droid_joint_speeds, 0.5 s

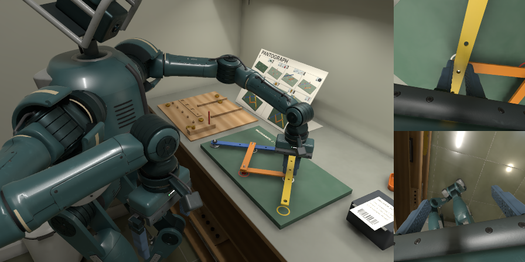R joints 127 81 -113 132 -76 96 -106, 311 -312 231, -1 0 -100, -38 -92 0, 110. L joints 85 18 -100 59 92 -77 -56, 583 129 64, 0 0 -100, -99 13 0, 21. Torso joints 392. Base. Camera 466 -663 676, -20 83 -52, 97 22 -3

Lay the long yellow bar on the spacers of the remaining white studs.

[-0.01, 0.00, -0.01, 0.00, -0.01, -0.01, 0.00, 0.00, -0.02, -0.02, -0.05, -0.04, 0.02, 0.06, -0.01, 1.00, 0.004, 0.000, 0.000, 0.000]
